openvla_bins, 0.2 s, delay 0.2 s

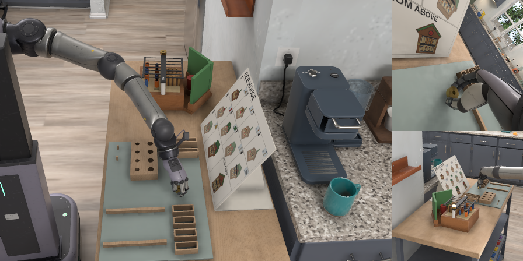R -54 186 1383, -6 76 65, 49 59 -64, 21, tips 13 22 104, 20 56 106, 6 55 105, -8 34 52. Base. Camera 1897, 6 -76 -65

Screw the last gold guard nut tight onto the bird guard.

128 128 128 128 128 128 18 128 128 128 128 128 128 128 128 128 128 128 127 128 128 128
